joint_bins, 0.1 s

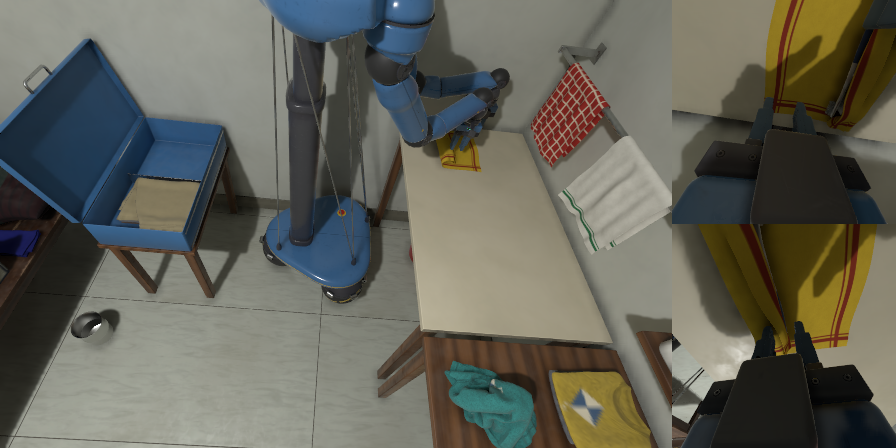R joints -38 30 71 0 -101 -52, 499 110 334, -1 0 -100, 100 0 -1, 30. L joints 1 25 81 0 -106 -92, 586 228 348, 1 0 -100, -100 0 -1, 30. Torso joints 666. Base. Camera -56 -966 1215, 6 58 -81, 99 3 10

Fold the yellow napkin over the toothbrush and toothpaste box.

129 130 125 128 130 127 82 128 128 128 128 128 128 82 128 128 128 128
